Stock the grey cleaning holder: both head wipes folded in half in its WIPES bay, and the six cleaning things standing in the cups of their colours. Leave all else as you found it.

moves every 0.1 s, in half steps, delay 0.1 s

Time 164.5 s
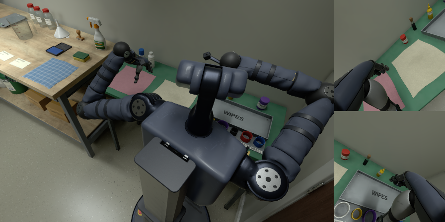C550 R574654419500600500562500579096t515488623i521606624m504606625r487607622l472604602e628609357 L476670454500600500438500421096t515512623i521394624m504394625r487393622l472396602e416675396

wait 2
Li501500500r500511501l500502501
Li502500500m501500500r500542494l502524507
Lm502500500r502564467l506554496
Li502500500r503552448l507561468
Lr502525456l504538454
Ll502512463
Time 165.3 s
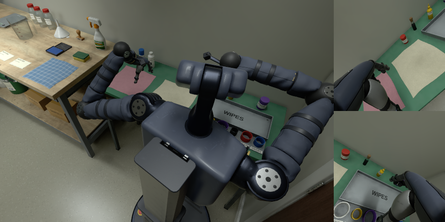C550 R574654419500600500562500579096t515488623i521606624m504606625r487607622l472604602e628609357 L476670454500600500438500421096t515512623i523395624m505394625r488449604l476436606e416675396

Lr500500495l500500483
Lr500499495
hold
Ri501500500r500489501l500498501
Ri502500500m501500500r500458494l502476507
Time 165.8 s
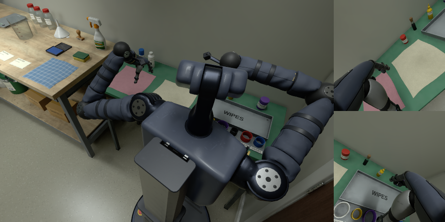C550 R574654419500600500562500579096t515488623i521606624m504606625r487607622l472604602e628609357 L476670454500600500438500421096t515512623i524395624m506394625r490460567l478461560e416675396

Rm502500500r502436467l506446496
Rm502500500r503448447l507439468
Ri501500500r502476456l504462454
Rl502488463
Rl500500483
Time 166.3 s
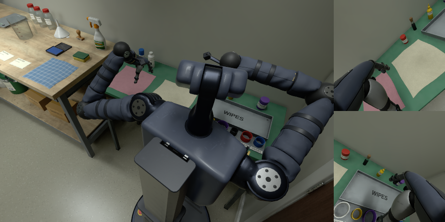C550 R574654419500600500562500579096t515488623i523605624m506606625r490539575l478539577e628609357 L476670454500600500438500421096t515512623i524395624m506394625r490460566l478461560e416675396

Rr500501495l501500494
Rr500501496 B500500502
B500500507
B500500514
B500500521
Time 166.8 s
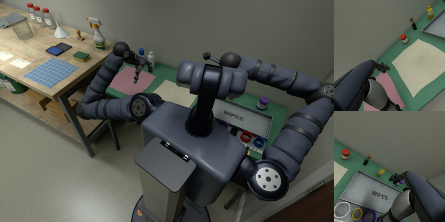C550 R574654419500600500561500579096t515488623i524605624m506606625r490540567l479539560e628609358 L475670454500600500439500421096t515512623i524395624m506394625r490460566l478461560e415675395

B500500528
L498500499 B500500534
L498500499 B500500541
R497500500 L498500499 B500500546
B500500552
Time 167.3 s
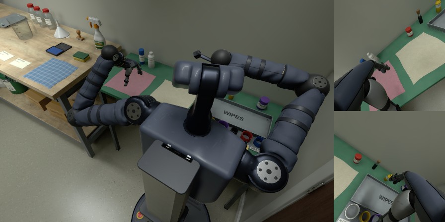C550 R563654425500600500552500585096t515488623i524605624m506606625r490540567l479539560e623609369 L460670448500600500448500415096t515512623i524395624m506394625r490460566l478461560e408675383

B500500557
L498500499 B500500562
B500500567
B500500571
B500500574
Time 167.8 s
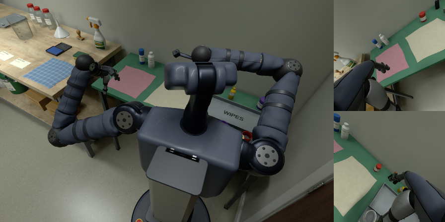C550 R542654431500600500534500594096t515488623i524605624m506606625r490540567l479539559e610609391 L437670433500600500466500406096t515512623i524395624m506394625r490460566l478461560e397675357

B500500577
B500500580
B500500582
B500500583
B500500584
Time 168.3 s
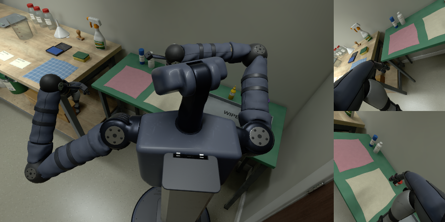C550 R506654432500600500503500600096t515488623i524605624m506606625r490540567l479539559e586609414 L406670401500600500497500400096t515512623i524395624m506394625r490460566l478461560e393675319

B500500585
B500500585
B500500584
B500500582
L501498498 B500500580
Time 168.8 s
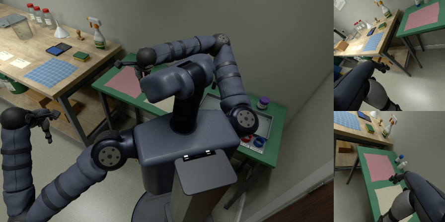C550 R472654422500600500471500596096t515488623i524605624m506606625r490540567l479539559e554609431 L387670361500600500529500404096t515512623i524395624m506394625r490460566l478461560e400675279

B500500578
B500500575
L500500500 B500500571
B500500567
B500500562
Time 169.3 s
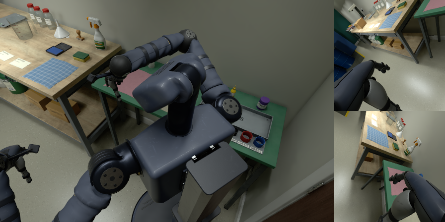C550 R446654404500600500445500583096t515488623i524605624m506606625r490540567l479539560e522609436 L382670321500600500555500416096t515512623i524395624m506394625r490460566l478461560e418675247

B500500557
B500500552
L500500503 B500500547
B500500541
B500500534
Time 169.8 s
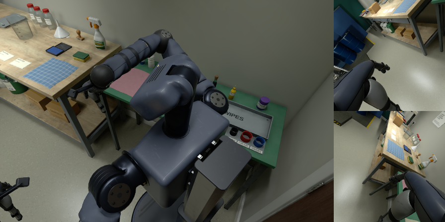C550 R430654387500600500429500570096t515488623i524605624m506606625r490540567l479539559e498609433 L385670292500600500571500430096t515512623i524395624m506394625r490460566l478461560e436675227

L502498501 B500500528
B500500521
B500500515
R502500504 L500500503 B500500508
B503500502
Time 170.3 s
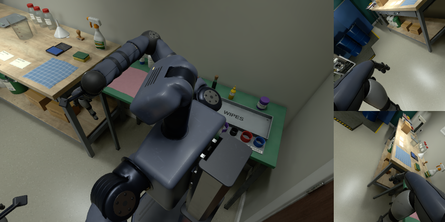C550 R425654377500600500422500563096t515488623i524605624m506606625r490540567l479539559e487609431 L389670279500600500578500437096t515512623i524395624m506394625r490460566l478461560e446675219

B513500499
L498500503 B527500499
B541500500
B551500500
B558500500
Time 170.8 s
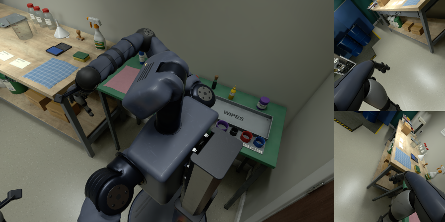C550 R417654383500600500422499562096t515488623i524605624m506606625r490540567l479539559e479609437 L381670285499600500578501438096t515512623i524395624m506394625r490460566l478461560e438675225

B561500500
B560500500
B555500501
B547500501
B537500500
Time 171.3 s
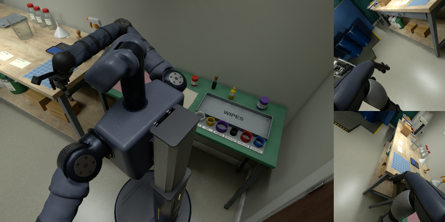C550 R391654404500600500422500562096t515488623i524605624m506606625r490540567l479539559e454609457 L356670305500600500578500438096t515512623i524395624m506394625r490460566l478461560e413675245

B524500500
R507496495 B510500500
B501500496
B499500487
B499500477
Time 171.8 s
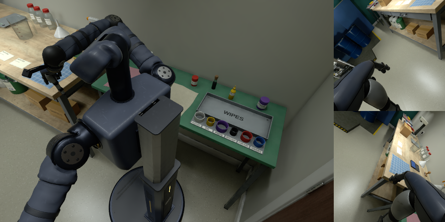C550 R382654411500600500422500562096t515488623i524605624m506606625r490540567l479539559e445609464 L347670312500600500578500438096t515512623i524395624m506394625r490460566l478461560e404675252

R498502506 L498500506 B500500467
B500500459
R502500504 B500500451
B500500445
L502498501 B500500438
